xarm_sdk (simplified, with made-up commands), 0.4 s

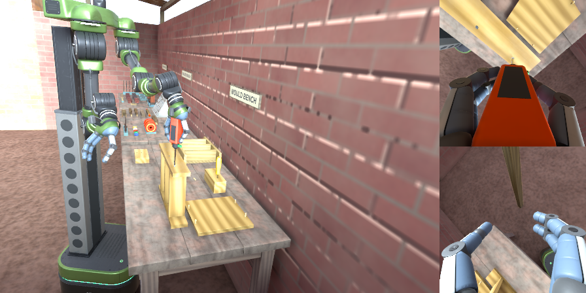R 264 -590 358, -14 -59 -80, -92 37 -11, 70, tips 0 -44 146, 12 42 147, -12 43 147. L 511 -392 395, -3 0 -100, 85 -53 -2, 35, tips 0 26 144, 12 -26 145, -12 -26 146. Base. Camera 723 -1503 745, -2 95 -31, 100 5 8
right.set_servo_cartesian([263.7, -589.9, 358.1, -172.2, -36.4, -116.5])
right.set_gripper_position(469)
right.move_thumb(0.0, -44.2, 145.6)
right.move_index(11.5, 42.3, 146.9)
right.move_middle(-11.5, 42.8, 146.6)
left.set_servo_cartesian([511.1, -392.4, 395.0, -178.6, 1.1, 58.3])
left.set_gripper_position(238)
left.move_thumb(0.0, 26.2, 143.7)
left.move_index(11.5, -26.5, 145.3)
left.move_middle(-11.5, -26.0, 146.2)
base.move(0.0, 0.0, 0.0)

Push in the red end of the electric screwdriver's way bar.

right.set_servo_cartesian([263.4, -589.7, 357.9, -172.2, -36.4, -116.5])
right.set_gripper_position(470)
right.move_thumb(0.0, -43.9, 145.6)
right.move_index(11.5, 42.6, 147.0)
right.move_middle(-11.5, 42.6, 146.5)
left.set_servo_cartesian([510.5, -391.0, 396.9, -179.2, 1.2, 58.3])
left.set_gripper_position(138)
left.move_thumb(0.0, -6.3, 128.7)
left.move_index(11.5, -0.9, 136.7)
left.move_middle(-11.5, 0.6, 136.8)
